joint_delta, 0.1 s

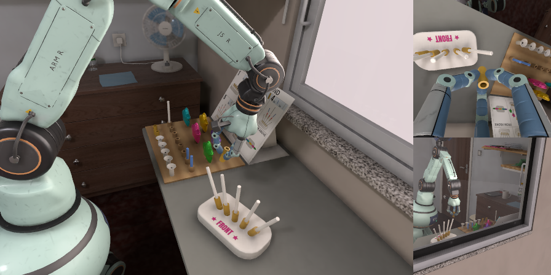R joints 39 21 102 15 65 -96, 345 -239 219, -9 25 -96, 67 73 13, 11, tips 0 -13 146, 12 8 146, -12 6 147. Torso joints 258. Base. Camera -148 -546 652, 66 51 -56, 62 -78 3

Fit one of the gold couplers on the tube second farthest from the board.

R567517469513517416489t500506497i493495496m508496496 B500500500
